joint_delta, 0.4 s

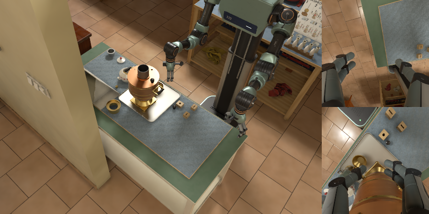R joints 18 -3 94 -3 -112 -45, 505 -223 259, 0 1 -100, 71 70 1, 40, tips 0 -29 146, 12 28 147, -12 28 147. L joints 56 10 51 6 -107 68, 660 329 382, 1 1 -100, -27 -96 -1, 92, tips 0 55 145, 12 -55 146, -12 -54 147. Torso joints 928. Base. Camera 1587 547 1664, -48 -37 -80, -64 77 4

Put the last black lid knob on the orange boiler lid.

R493509511510496500501t500500500i500499500m500499500 L489495530497483506499t500500500i500500500m500499500 B536576500
